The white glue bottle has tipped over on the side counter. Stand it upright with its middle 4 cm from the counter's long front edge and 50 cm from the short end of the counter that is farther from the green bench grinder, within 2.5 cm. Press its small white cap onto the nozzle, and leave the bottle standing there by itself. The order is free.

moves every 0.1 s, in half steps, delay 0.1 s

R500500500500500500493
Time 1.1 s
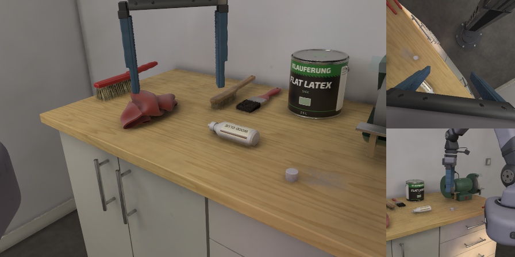C524 R491543390499600499400499491128e447440337

R503506510500510500500
R510514524503528500490
R516522539507544498500
R522528551508560496493
R525532558510568497500
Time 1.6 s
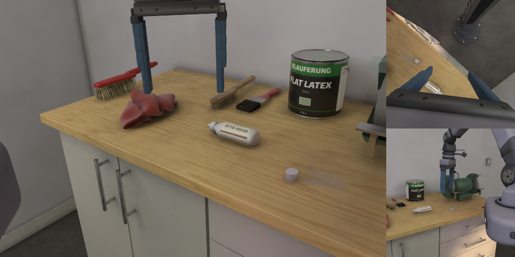C524 R494547396501600502401501516107e449442340

R528534560510570497493
R527534562511570495500
R527536562511570495493
R527536562511570495500
R528538563512570497493
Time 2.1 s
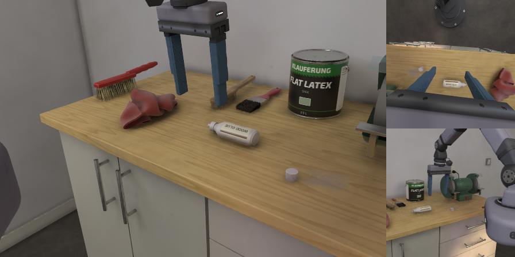C524 R501556412508599507433500574093e455450351

R530536561512570497500
R529534558514570495492
R526532559514570495500
R526532556512570497493
R527530554512570497500
